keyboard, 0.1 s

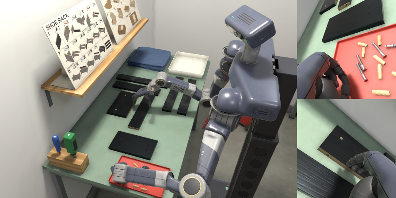R -36 1034 1256, 0 100 0, -95 0 31, 92, tips 15 -7 124, 21 100 125, 4 100 125, -12 101 122, -28 101 104. L -111 1066 734, 0 100 0, 21 0 -98, 0, tips 16 -41 105, 19 -50 107, 7 -44 67, -10 -40 60, -21 -40 53. Base. Camera 1093, 0 62 79, 100 0 0

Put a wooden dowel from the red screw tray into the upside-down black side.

R> x1 L> r1 w1 index 0 0 1 middle 0 0 -2
